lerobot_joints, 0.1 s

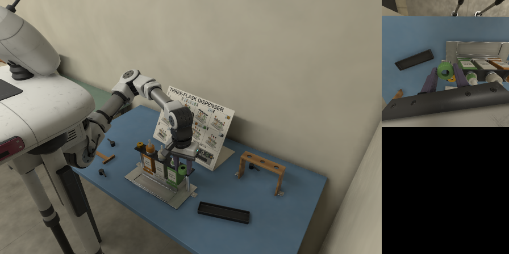R joints -14 108 78 126 68 89 -127, 462 -295 190, 0 0 -100, -23 97 0, 36. Torso joints 627. Base. Camera -90 -739 852, 67 49 -56, 59 -81 -1
{"j1.pos": -13.9, "j2.pos": 108.3, "j3.pos": 77.6, "j4.pos": 126.0, "j5.pos": 68.1, "j6.pos": 88.8, "j7.pos": -127.3, "grip.pos": 33, "t1.pos": 626.6, "forward.pos": 0.0, "left.pos": 0.0, "turn_left.pos": 0.0}

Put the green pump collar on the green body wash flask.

{"j1.pos": -23.4, "j2.pos": 110.9, "j3.pos": 74.6, "j4.pos": 126.7, "j5.pos": 64.1, "j6.pos": 89.7, "j7.pos": -136.8, "grip.pos": 0, "t1.pos": 626.5, "forward.pos": -0.1, "left.pos": 0.1, "turn_left.pos": 0.0}
